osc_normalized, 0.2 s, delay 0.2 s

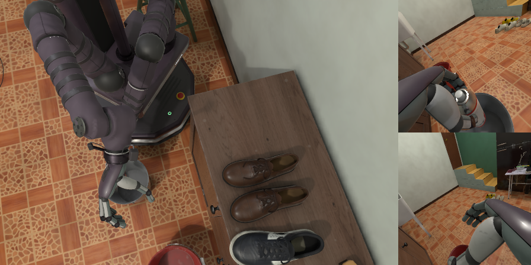R 448 -551 970, 72 -26 -64, -34 -94 -1, 80, tips 15 -5 140, 21 90 141, 4 89 141, -12 90 136, -27 93 120. L 192 -495 473, -19 -10 -98, -57 82 3, 49, tips 15 -12 140, 20 -75 141, 4 -77 140, -12 -69 135, -27 -73 120. Camera 578 -509 1793, -10 27 -96, 87 48 4

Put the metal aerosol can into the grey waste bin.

[0.000, 0.000, -0.073, 0.000, 0.000, 0.000, -0.40, 0.000, 0.000, 0.000, 0.000, 0.000, 0.000, 0.000, 0.000, 0.000, 0.000, 0.000, 0.000, 0.000, 0.000, 0.000, 0.001, -0.002, -0.072, 0.000, 0.000, 0.000, 0.41, 0.000, 0.000, 0.000, 0.000, 0.000, 0.000, 0.000, 0.000, 0.000, 0.000, 0.000, 0.000, 0.000, 0.000, 0.000]
